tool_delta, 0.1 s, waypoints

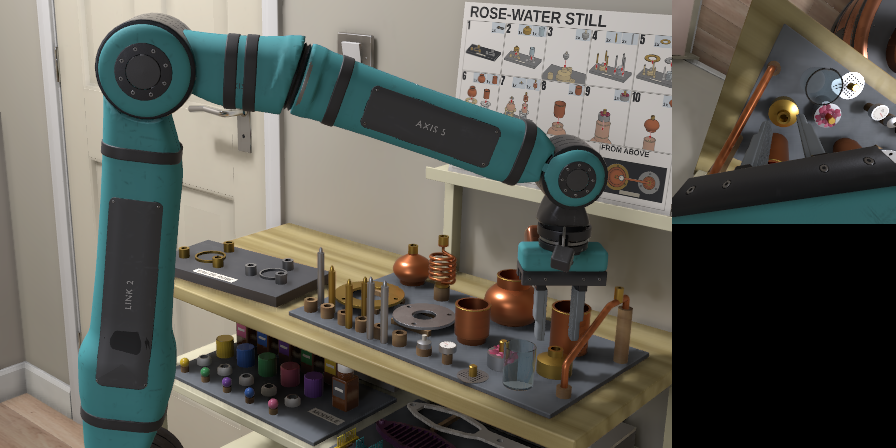R 302 528 1220, 0 100 0, -100 0 1, 35. Camera 598, 0 29 96, 100 0 0

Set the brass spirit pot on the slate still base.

R500500522500500500500
